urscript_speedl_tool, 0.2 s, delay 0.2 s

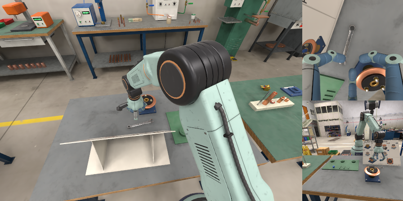R -87 588 447, -3 100 5, -8 -5 100, 33, tips 0 -25 133, 21 12 132, -21 12 132. Base. Camera 1551, 0 73 69, 100 0 0

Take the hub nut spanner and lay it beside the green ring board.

speedl(in_tool([0.005, -0.007, 0.074, 0.02, -0.02, -0.13]), a=5)
rq_move(196)
set_thumb([0.000, 0.000, 0.000])
set_index([0.000, 0.000, 0.000])
set_middle([0.000, 0.000, 0.000])
set_base([0.000, 0.000, 0.00])
